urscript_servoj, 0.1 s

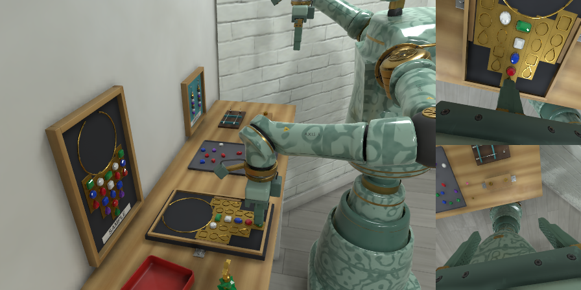R joints 125 32 -79 117 -101 126 -133, 331 -103 301, 0 0 -100, 0 -100 0, 110. L joints 74 90 -78 107 116 -95 45, 371 501 37, 0 1 -100, 0 -100 -1, 0. Torso joints 323. Base. Camera 301 1080 558, 23 -84 -49, -97 -25 -4
servoj([2.1883, 0.5500, -1.3775, 2.0374, -1.7601, 2.1925, -2.3294]) # right
rq_move(0) # right
servoj([1.2916, 1.5789, -1.3533, 1.8598, 2.0169, -1.6643, 0.7866]) # left
rq_move(255) # left
set_torso([0.323])
set_base([0.000, 0.000, 0.0000])

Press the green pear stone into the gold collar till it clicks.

servoj([2.1927, 0.5456, -1.3777, 2.0312, -1.7594, 2.1958, -2.3322]) # right
servoj([1.2894, 1.5780, -1.3531, 1.8582, 2.0261, -1.6718, 0.7869]) # left
rq_move(254) # left
set_torso([0.322])
set_base([0.000, 0.000, 0.0001])
